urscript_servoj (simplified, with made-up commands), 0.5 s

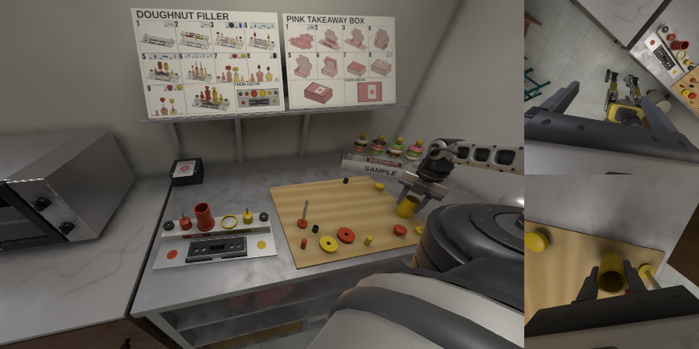R joints 77 113 -103 74 -77 68 -132, 138 -699 57, 0 0 -100, -100 1 0, 41. L joints 160 39 -120 94 -38 107 -131, 330 200 468, 0 0 -100, 0 -100 0, 110. Torso joints 439. Base. Head -38 36. Camera 109 -53 488, 64 -49 -59, -61 -79 0
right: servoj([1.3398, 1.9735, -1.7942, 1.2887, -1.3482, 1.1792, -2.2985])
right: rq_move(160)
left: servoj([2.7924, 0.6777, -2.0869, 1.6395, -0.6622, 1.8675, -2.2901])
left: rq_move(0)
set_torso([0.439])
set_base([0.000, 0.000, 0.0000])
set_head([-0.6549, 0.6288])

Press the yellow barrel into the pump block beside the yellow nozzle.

right: servoj([1.3030, 2.0371, -1.6720, 1.3586, -1.3735, 1.2635, -2.2741])
right: rq_move(183)
left: servoj([2.7938, 0.6735, -2.0851, 1.6283, -0.6598, 1.8753, -2.2933])
set_torso([0.436])
set_base([0.000, 0.000, 0.0003])
set_head([-0.6537, 0.6275])
